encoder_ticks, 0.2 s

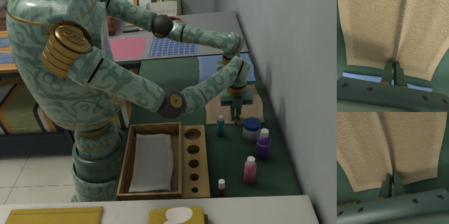R joints 57 10 -51 61 77 -111 -9, 563 -119 776, 1 0 -100, 99 -15 1, 8. L joints 65 -3 -49 37 70 -102 -37, 594 75 776, -1 1 -100, -99 16 1, 7. Torso joints 310. Base. Camera 298 -976 1537, 2 78 -63, 99 -10 -10
2698,2164,1464,2745,2928,786,1943,8,2785,2009,1489,2467,2839,883,1628,7,310,0,0,2048

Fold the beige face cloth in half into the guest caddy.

2700,2167,1467,2756,2940,768,1956,7,2783,2017,1495,2491,2848,857,1646,8,310,0,0,2048
